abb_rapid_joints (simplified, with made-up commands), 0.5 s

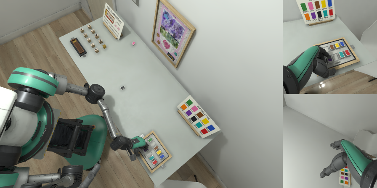R joints 60 -10 -6 127 -1 -89 101, 515 -99 559, 67 72 17, 74 -65 -13, 96, tips 15 -12 123, 21 106 124, 4 106 125, -13 107 122, -28 104 102. L joints 52 14 -55 87 12 -84 111, 602 -2 36, 27 -44 -85, -68 -72 16, 25, tips 15 -19 124, 15 -75 125, 6 -43 74, -10 -40 66, -22 -40 59. Torso joints 269. Base. Camera 567 4 1004, -4 35 -94, 98 18 3
T_ROB_R: MoveAbsJ [60.1,-10.0,-6.0,126.9,-0.9,-88.6,101.2], v10, fine, tool0;
T_ROB_R: g_MoveTo 96.0;
T_ROB_R: Set_thumb [15.0,-12.0,123.1];
T_ROB_R: Set_index [21.1,105.7,124.2];
T_ROB_R: Set_middle [4.0,106.3,125.3];
T_ROB_R: Set_ring [-12.5,106.7,121.6];
T_ROB_R: Set_little [-28.1,104.4,102.2];
T_ROB_L: MoveAbsJ [52.3,13.5,-55.3,86.6,11.6,-83.7,110.6], v10, fine, tool0;
T_ROB_L: g_MoveTo 25.0;
T_ROB_L: Set_thumb [14.6,-19.0,124.1];
T_ROB_L: Set_index [15.0,-74.5,125.0];
T_ROB_L: Set_middle [6.0,-43.5,74.3];
T_ROB_L: Set_ring [-10.1,-40.3,66.1];
T_ROB_L: Set_little [-21.7,-39.5,59.0];
Set_torso [269.2];
Set_base [0.0,0.0,0.0];

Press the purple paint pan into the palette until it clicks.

T_ROB_R: MoveAbsJ [60.0,-9.9,-5.7,126.3,-0.6,-88.0,101.1], v10, fine, tool0;
T_ROB_L: MoveAbsJ [50.8,12.9,-55.9,83.2,10.3,-80.0,110.8], v40, fine, tool0;
T_ROB_L: g_MoveTo 25.9;
T_ROB_L: Set_thumb [14.7,-19.2,124.1];
T_ROB_L: Set_index [14.6,-76.1,125.6];
T_ROB_L: Set_middle [6.0,-43.6,74.6];
T_ROB_L: Set_little [-21.4,-39.6,59.1];
Set_base [-0.1,0.1,0.0];
